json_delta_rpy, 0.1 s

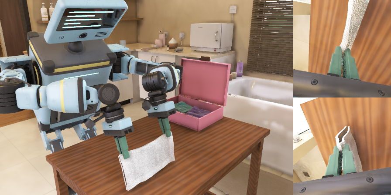R 638 -75 854, 32 3 -95, -94 -9 -33, 5. L 616 134 855, 32 4 -95, -94 -9 -32, 5. Base. Camera 1254 -448 1287, -75 58 -31, 61 79 -3

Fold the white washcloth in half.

{"right": {"position": {"x": -6.9, "y": 2.5, "z": -3.7}, "rotation": {"roll": 0.1, "pitch": -1.6, "yaw": -0.1}, "grip": 0.00}, "left": {"position": {"x": -7.2, "y": 2.6, "z": -3.9}, "rotation": {"roll": 0.1, "pitch": -1.6, "yaw": 0.0}, "grip": 0.00}}
